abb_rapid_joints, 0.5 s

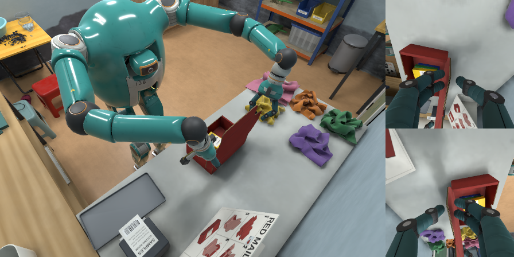R joints 93 46 -66 66 100 -78 -131, 609 -106 964, 6 33 -94, -99 17 0, 16, tips 0 -18 145, 12 16 147, -12 15 147. L joints 88 51 -61 61 -79 83 36, 618 187 962, 4 -34 -94, 99 13 -1, 19, tips 0 20 145, 12 -17 147, -12 -17 147. Torso joints 464. Base. Camera 823 -435 1633, -41 45 -79, 72 69 2
T_ROB_R: MoveAbsJ [93.0,45.5,-66.5,66.1,100.4,-78.0,-131.4], vmax, fine, tool0;
T_ROB_R: g_MoveTo 16.4;
T_ROB_R: Set_thumb [0.0,-18.0,145.2];
T_ROB_R: Set_index [11.5,16.3,146.6];
T_ROB_R: Set_middle [-11.5,14.7,146.8];
T_ROB_L: MoveAbsJ [88.5,50.6,-60.6,61.3,-79.4,83.0,36.1], vmax, fine, tool0;
T_ROB_L: g_MoveTo 19.4;
T_ROB_L: Set_thumb [0.0,19.9,145.1];
T_ROB_L: Set_index [11.5,-16.7,146.7];
T_ROB_L: Set_middle [-11.5,-16.7,146.6];
Set_torso [463.8];
Set_base [0.0,0.0,0.0];

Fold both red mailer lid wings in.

T_ROB_R: g_MoveTo 0.5;
T_ROB_R: Set_thumb [0.0,-10.4,145.2];
T_ROB_R: Set_index [11.5,7.0,146.6];
T_ROB_R: Set_middle [-11.5,5.6,146.8];
T_ROB_L: g_MoveTo 3.5;
T_ROB_L: Set_thumb [0.0,12.2,145.6];
T_ROB_L: Set_index [11.5,-7.4,146.7];
T_ROB_L: Set_middle [-11.5,-7.3,146.8];
